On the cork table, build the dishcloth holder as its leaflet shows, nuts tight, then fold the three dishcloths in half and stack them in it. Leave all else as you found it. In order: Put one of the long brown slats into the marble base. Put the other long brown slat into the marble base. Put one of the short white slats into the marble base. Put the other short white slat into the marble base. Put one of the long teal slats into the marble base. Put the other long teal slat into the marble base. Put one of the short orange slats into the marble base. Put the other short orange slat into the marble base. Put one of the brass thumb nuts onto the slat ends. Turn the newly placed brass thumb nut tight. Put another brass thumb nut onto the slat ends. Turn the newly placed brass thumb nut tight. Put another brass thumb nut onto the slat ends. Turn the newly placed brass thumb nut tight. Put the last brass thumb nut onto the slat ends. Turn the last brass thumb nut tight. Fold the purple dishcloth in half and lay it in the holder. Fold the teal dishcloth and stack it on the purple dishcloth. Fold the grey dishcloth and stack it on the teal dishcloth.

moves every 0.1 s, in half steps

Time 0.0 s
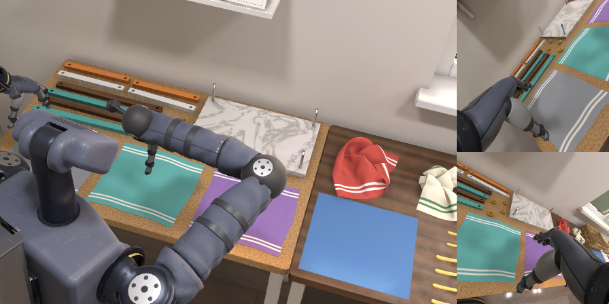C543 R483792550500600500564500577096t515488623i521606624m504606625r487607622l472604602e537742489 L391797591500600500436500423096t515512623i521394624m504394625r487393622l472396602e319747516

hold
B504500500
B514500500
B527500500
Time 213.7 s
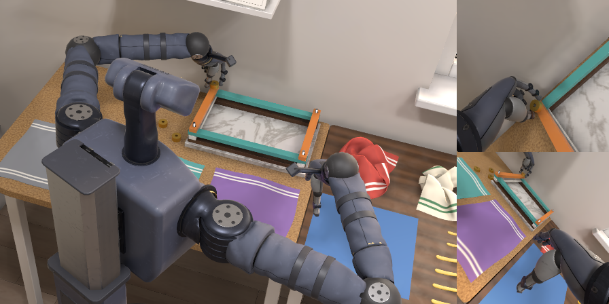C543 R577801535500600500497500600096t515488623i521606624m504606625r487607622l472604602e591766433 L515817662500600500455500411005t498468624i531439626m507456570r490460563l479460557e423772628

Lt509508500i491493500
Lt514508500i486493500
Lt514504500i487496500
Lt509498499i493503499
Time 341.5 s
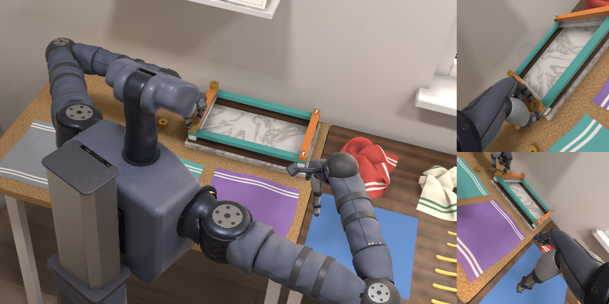C543 R577801535500600500497500600096t515488623i521606624m504606625r487607622l472604602e591767433 L500817615500600500440500420011t515471624i516435625m507456570r490458562l478460556e410773625

hold
Lt498484495
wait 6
Lt502486496i501514496
Lt501495498i501505498
Lt500504500i500497500
Lt500505500i501496500
hold
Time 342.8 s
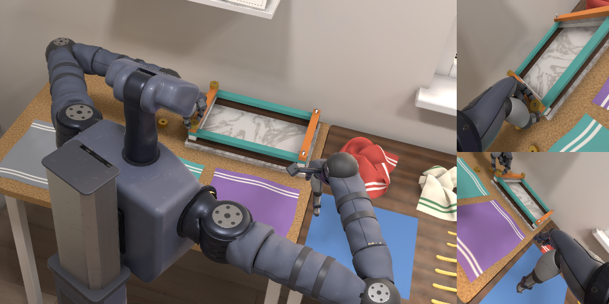C543 R577801535500600500497500600096t515488623i521606624m504606625r487607622l472604602e591767433 L500817615500600500440500420015t514474624i516432624m507456570r490458562l478460556e410773625

Lt501502500i500498500
Li499499500
Lt501500500i499500500
Lm500500501
Lt500501501i499500501m500500502r500502504l501501503
hold
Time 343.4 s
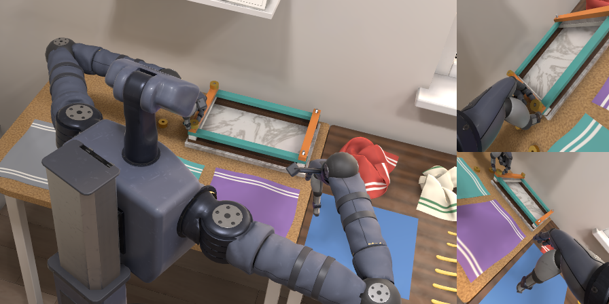C543 R577801535500600500497500600096t515488623i521606624m504606625r487607622l472604602e591767433 L500817615500600500440500420017t515476624i515431625m507456571r490459564l479460557e410773625

Lm500500502l501501503
L500492500m500500502
L500486500r500500501l500500501
L500488500
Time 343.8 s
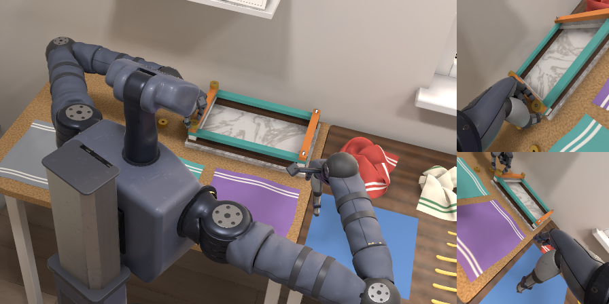C543 R577801535500600500497500600096t515488623i521606624m504606625r487607622l472604602e591767433 L500815615500600500440500420018t515476625i515431625m507456573r490460566l479461559e410772625

Lm500501501
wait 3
Lt500504500i501494501m499500505
Lt500516502i501485502m499497522
Lt500527500i504475501m497469545
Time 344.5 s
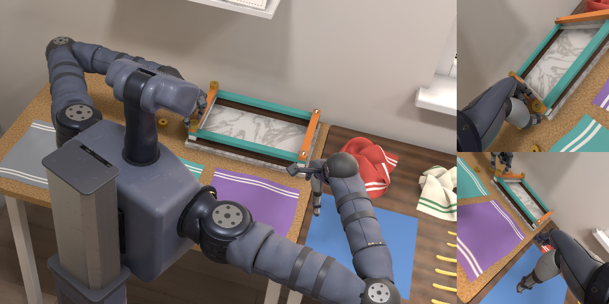C543 R577801535500600500497500600096t515488623i521606624m504606625r487607622l472604602e591767433 L500815615500600500440500420025t515481625i516424627m506457581r490460566l479461559e410772625

Lt501530498i507474499m499446544
Li506482498m499447528
Lt500512497i505489497m503467507
L500500500t500505499i502494498m502484500
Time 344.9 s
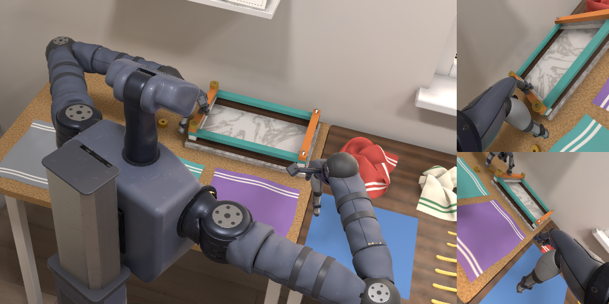C543 R577801535500600500497500600096t515488623i521606624m504606625r487607622l472604602e591767433 L500815615500600500440500420094t515510624i522398626m505403626r490460566l479461559e410772625

Lm502491500
hold
Lt500488501i501505500m500509500
Li501511500
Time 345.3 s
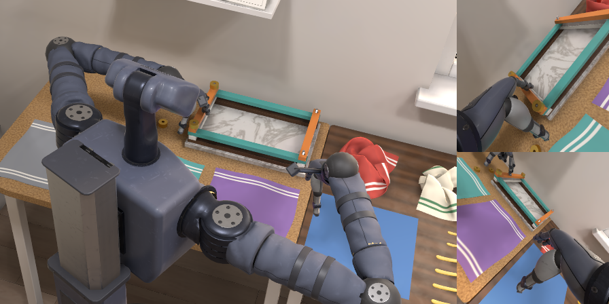C543 R577801535500600500497500600096t515488623i521606624m504606625r487607622l472604602e591767433 L500815615500600500440500420096t515510624i523398626m507396626r490460566l479461559e410772625

Lt500485501m500511500
Lt500488500m500512500
Lt500487500i500507499m500512500
Lt500487500i500512500m500512500
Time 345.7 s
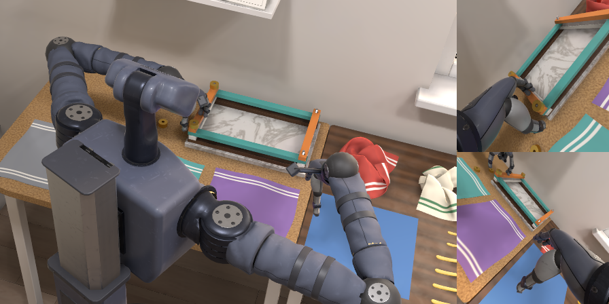C543 R577801535500600500497500600096t515488623i521606624m504606625r487607622l472604602e591767433 L500815615500600500440500420066t515492624i524409625m506412625r490460566l479461559e410772625

Lt500488500i500512500m500512500
Lt500491500i500512500m500511500
Li499503500m500504499r500500499
Lt500502500i500501500m500502500r500500499
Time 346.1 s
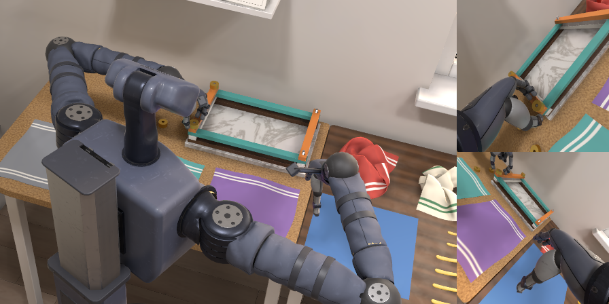C543 R577801535500600500497500600096t515488623i521606624m504606625r487607622l472604602e591767433 L500815615500600500440500420041t515480624i524424625m506425625r490460566l479461559e410772625

Lt500498500i500503500m500503500
Lt501483496i499511498m500511497r500500498l500500498
Lt500498500i500504500m500502500r500500501l501500500
Lr500500501l500500501
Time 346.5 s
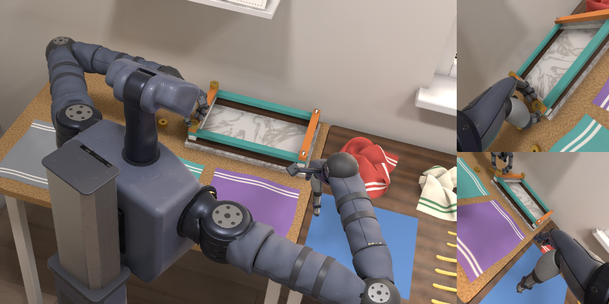C543 R577801535500600500497500600096t515488623i521606624m504606625r487607622l472604602e591767433 L500815615500600500440500420025t516471623i523430624m506432624r490460565l478461558e410772625

hold
hold
hold
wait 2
L500500500500496500500
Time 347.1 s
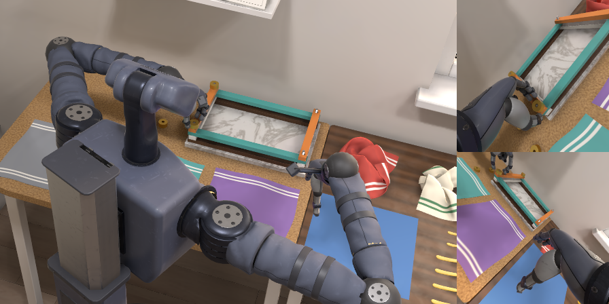C543 R577801535500600500497500600096t515488623i521606624m504606625r487607622l472604602e591767433 L500815615500600500440500420037t515479624i524427625m506427625r490460566l478461560e410772625

L500500500500494500500
L500500500500492500500
L500500500500488500500
L502500501500486500500
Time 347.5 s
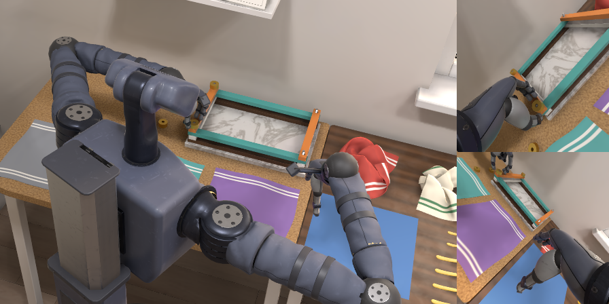C543 R577801535500600500497500600096t515488623i521606624m504606625r487607622l472604602e591767433 L500815615500600500447500415037t515479624i524427625m506427625r490460566l478461560e412772626

L502500501500488500500
L500500500500492500500
L500500500500496500500
L500502500500498500500
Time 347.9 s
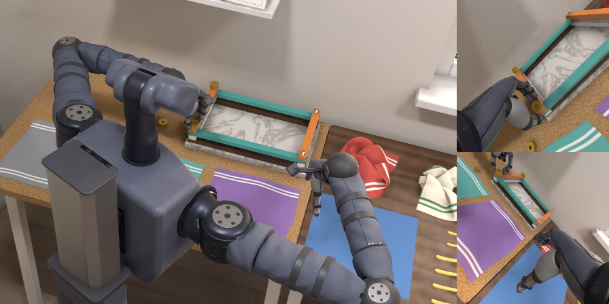C543 R577801535500600500497500600096t515488623i521606624m504606625r487607622l472604602e591767433 L501815615500600500451500413037t515479624i524427625m506427625r490460566l478461560e414772626

L500506500e503494500
L500508500
L500506500
L500506500
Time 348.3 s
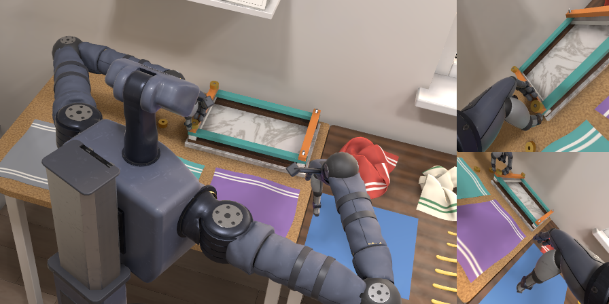C543 R577801535500600500497500600096t515488623i521606624m504606625r487607622l472604602e591767433 L501817615500600500452500413037t515479624i524427625m506427625r490460566l478461560e414772626

hold
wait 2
Lt500495500i500505500m500505500
hold
Lt500495500i500505500m500505500
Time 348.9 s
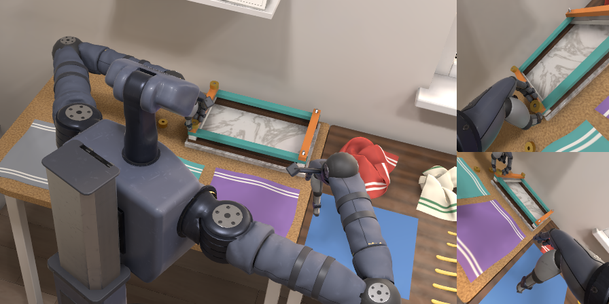C543 R577801535500600500497500600096t515488623i521606624m504606625r487607622l472604602e591767433 L501817615500600500451500413030t515476624i524431625m506431625r490460566l478461560e414772626

Lt500496500i500505500m500505500
Lt500501500i500505500m500505500
Lt500501500i500505500m500505500
Li500506500m500505500
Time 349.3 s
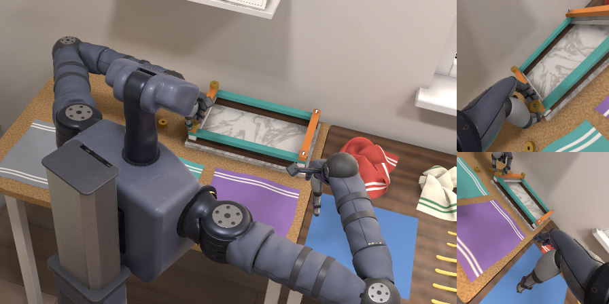C543 R577801535500600500497500600096t515488623i521606624m504606625r487607622l472604602e591767433 L501817615500600500451500413024t515475625i524436626m506437625r490460566l478461560e414772626

Li500501500m500505500
Lm500503500
Lt501488498i499506498m500504498r500500499l501500499
Lt502477494i498512496m499509495r500500497l501500497
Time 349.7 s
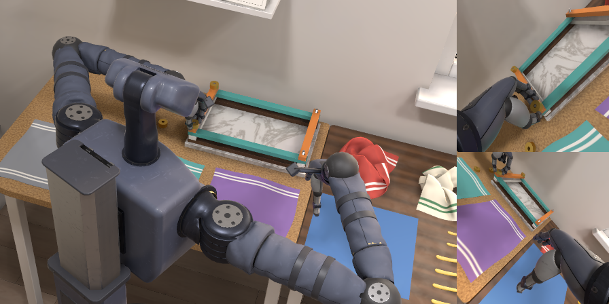C543 R577801535500600500497500600096t515488623i521606624m504606625r487607622l472604602e591767433 L501817615500600500451500413021t515474624i524438626m506439626r490460566l479461559e414772626

hold
Lt502477493i498513496m499511495r500500497
L498500499r500500497l501500497
hold
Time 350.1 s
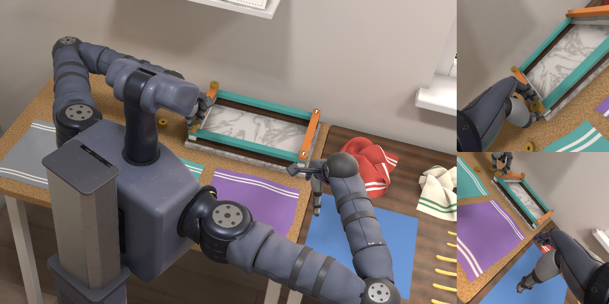C543 R577801535500600500497500600096t515488623i521606624m504606625r487607622l472604602e591767433 L501817615500600500451500413018t514472624i524438626m505440625r490460562l479461556e414772626

Lr500500497
Li498513495r500500497l500500498
Lt503476492i497514495m500511495l500500498
L500500500500504500500t504473490i497515494m500513494r500499497l500500498
L500500500500508500500t504470488i497517493m500514493l500499498
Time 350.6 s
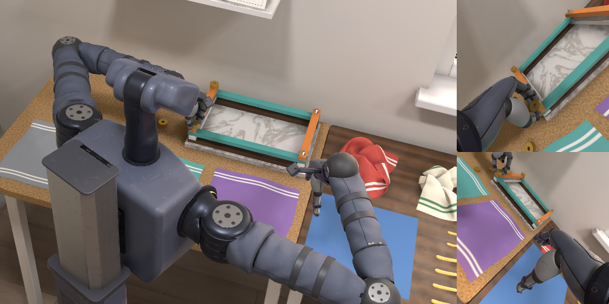C543 R577801535500600500497500600096t515488623i521606624m504606625r487607622l472604602e591767433 L501817615500600500450500413018t514472624i524439626m506440625r490460558l479460553e414772626

L498500499500510500500t504476492i498514495m500511495
L498500499500510500500t503478493i498513496m500510496r500499499
L501500498500510500500t502479493i497513495l500499499
L501500498500508500500t502475491i497515494m499511494r499499499
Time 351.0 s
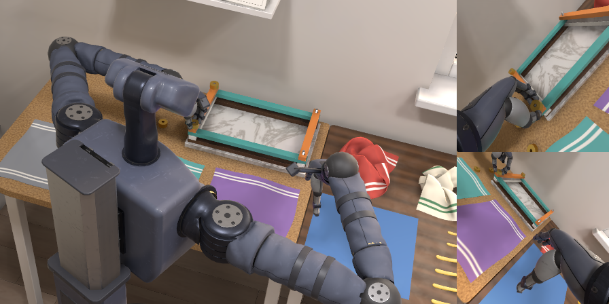C543 R577801535500600500497500600096t515488623i521606624m504606625r487607622l472604602e591767433 L501817615500600500444500417018t516472624i524438626m507440625r490459557l479459551e411772625

L501500498500508500500t502472489i497517493m499513493r499499499l500499499
L501500498500510500500t502469488i497519493m499514493r499498499
L501500498500510500500t502469487
L500500497500510500500
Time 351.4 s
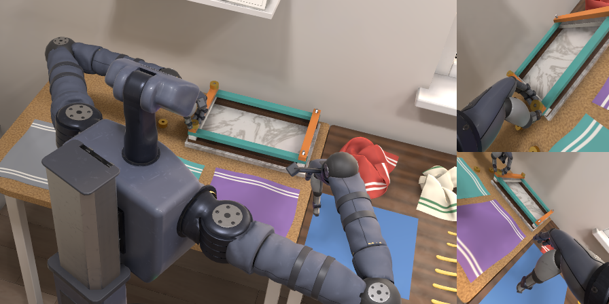C543 R577801535500600500497500600096t515488623i521606624m504606625r487607622l472604602e591767433 L501817615500600500439500421018t517472624i523438626m506440625r490457556l478458551e410772625

L501500498500510500500
L501500498500510500500
L501500498500510500500t500470488i498520492
L501500498500508500500
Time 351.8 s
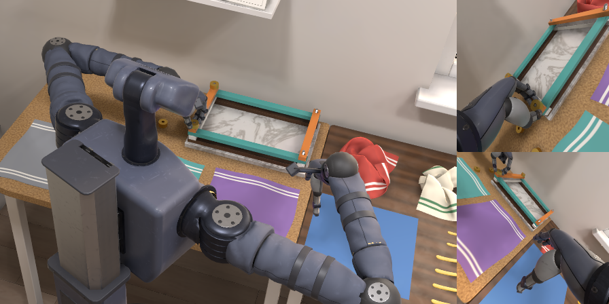C543 R577801535500600500497500600096t515488623i521606624m504606625r487607622l472604602e591767433 L500817615500600500434500425017t518471624i522437626m506440625r490457556l478458551e408772624

L501500498498506499500
L501500498498506499500t498470488
hold
L502500497500504500500
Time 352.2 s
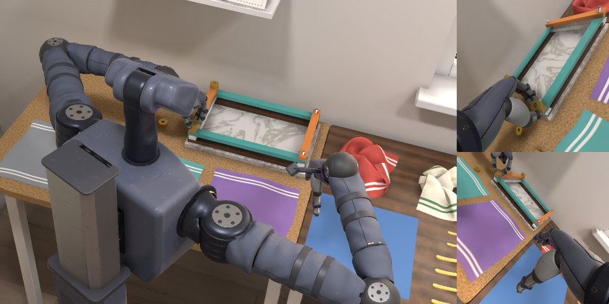C543 R577801535500600500497500600096t515488623i521606624m504606625r487607622l472604602e591767433 L500817615501600500431500428017t518471624i523437626m506441625r490457556l478458551e406772624

hold
L501500498499504502500t496470487m500512494
L501500498499504502500
L502500497500504500500
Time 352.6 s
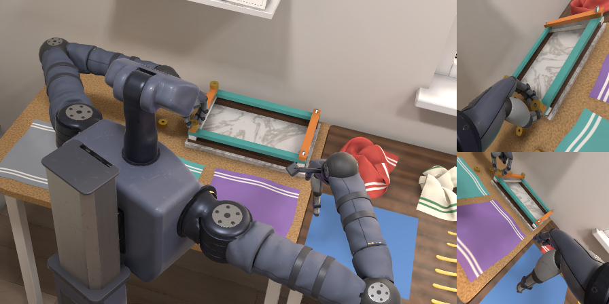C543 R577801535500600500497500600096t515488623i521606624m504606625r487607622l472604602e591767433 L500817615500600500430500429017t517472624i523437626m506441625r490457556l478458551e406772624

L501500496500504500500
L501500496500506500500
hold
L501500496500506500500
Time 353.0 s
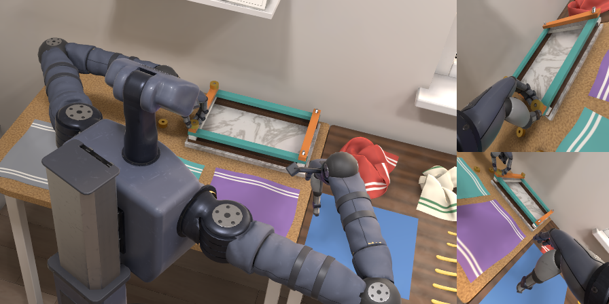C543 R577801535500600500497500600096t515488623i521606624m504606625r487607622l472604602e591767433 L500817615500600500428500431017t516471624i523438626m506441625r490457556l478458551e405772624

L501500496500508500500
L501500496497510500500
L501500496497510500500
L501500496500510500500t497470488
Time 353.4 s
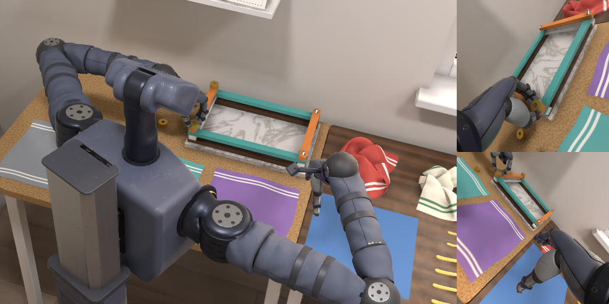C543 R577801535500600500497500600096t515488623i521606624m504606625r487607622l472604602e591767433 L501817615500600500424500435017t516471624i523438626m506441625r490457556l478458551e404772623

L501500496500508500500
L500500497499506502500
hold
L500500497500504500500
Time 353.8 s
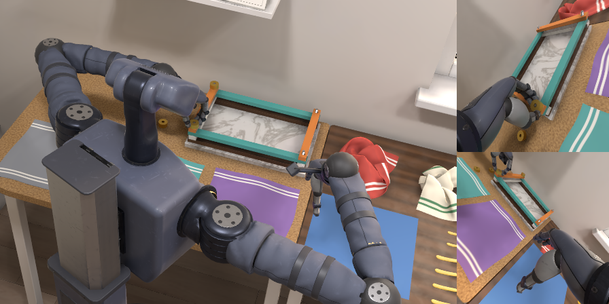C543 R577801535500600500497500600096t515488623i521606624m504606625r487607622l472604602e591767433 L501817615500600500422500438017t513471624i523438625m507440625r490457556l478458551e403772623

L500500497500504500500
L500500497500506500500
L500500497500508500500t501471488
L500500497499510502500
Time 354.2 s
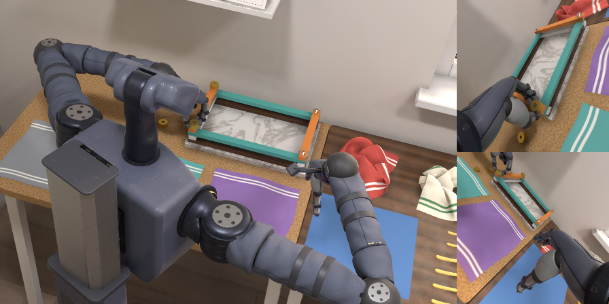C543 R577801535500600500497500600096t515488623i521606624m504606625r487607622l472604602e591767433 L501817615500600501420501441017t513471623i523438625m507440625r490457556l478458551e402772622

L500500497499510502500
L500500497498508499500
L500500497498506499500
L500500497499506502500
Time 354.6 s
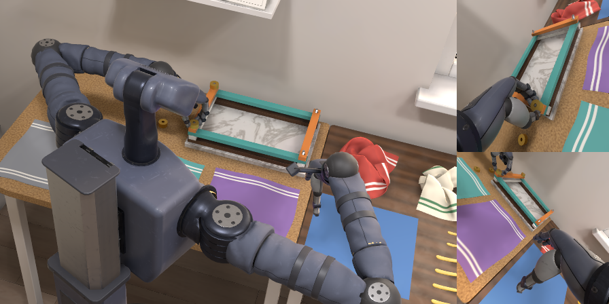C543 R577801535500600500497500600096t515488623i521606624m504606625r487607622l472604602e591767433 L501817615501600500416501445017t513471623i523438625m507440625r490457556l478458551e401772622

hold
L500500497500504500500
L500500497500506500500
hold
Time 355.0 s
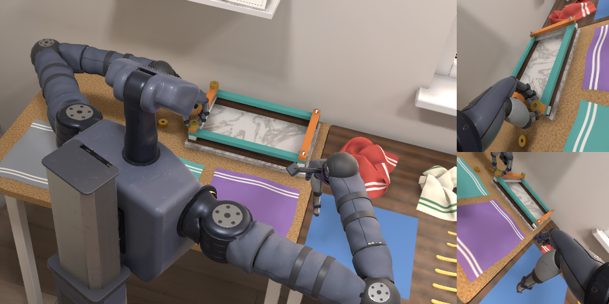C543 R577801535500600500497500600096t515488623i521606624m504606625r487607622l472604602e591767433 L501817615500600500415500448017t514471623i523438625m507440625r490457556l478458551e401772622

L500500497499508502500t502471488
L500500497500510500500
L500500497500510500500
L500500497499510502500
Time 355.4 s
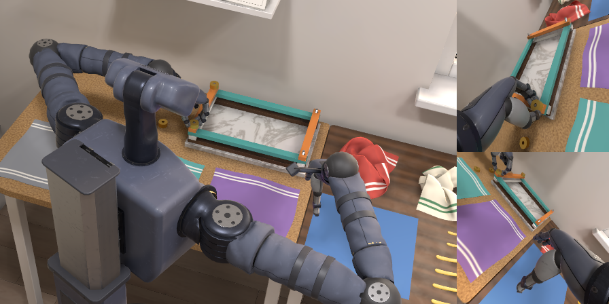C543 R577801535500600500497500600096t515488623i521606624m504606625r487607622l472604602e591767433 L501817615500600500412500452017t515471624i523438626m507440625r490457556l478458551e400772621

hold
L500500497500504500500
L498500496500506500500
hold
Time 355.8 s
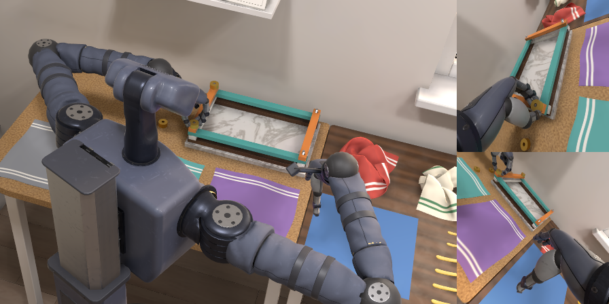C543 R577801535500600500497500600096t515488623i521606624m504606625r487607622l472604602e591767433 L501817615500600500410500455017t515471624i523437626m507441625r490457556l478458551e399772621

L500500497499504502500
L501500496500504500500
L499500494500504500500
L498500496497506500500m499511495
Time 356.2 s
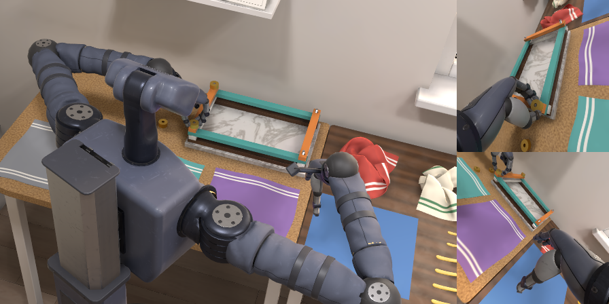C543 R577801535500600500497500600096t515488623i521606624m504606625r487607622l472604602e591767433 L501817615500600501410500457017t515471624i523437626m507441625r490457556l478458551e399772621

hold
L499500494500504500500
L500500497500504500500
L500500497500504500500
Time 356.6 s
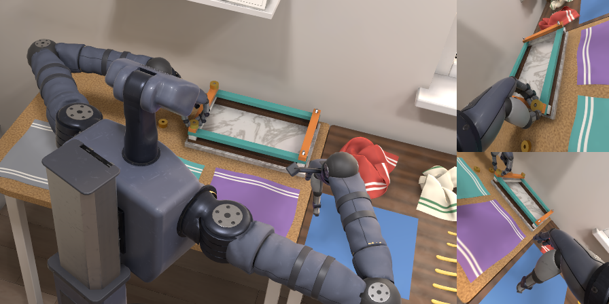C543 R577801535500600500497500600096t515488623i521606624m504606625r487607622l472604602e591767433 L501817615501600500409500460017t515471624i523437626m506441625r490457556l478458551e399772621

L500500497499504502500
L500500497499504502500
L500500497500504500500
L498500496500506500500
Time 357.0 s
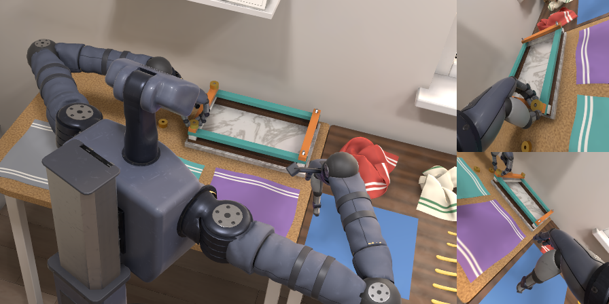C543 R577801535500600500497500600096t515488623i521606624m504606625r487607622l472604602e591767433 L501817615500600500408500461017t515471624i523437626m506441625r490457556l478458551e398772621

hold
L500500497499506502500
L500500497499508502500
L498500496500508500500
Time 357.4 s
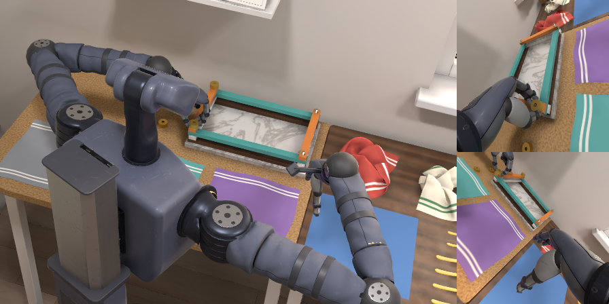C543 R577801535500600500497500600096t515488623i521606624m504606625r487607622l472604602e591767433 L501817615500600500406500465017t516471624i523437626m506441625r490457556l478458551e398772621

L498500496500506500500t499471489
L500500497500506500500
hold
L498500496499504502500
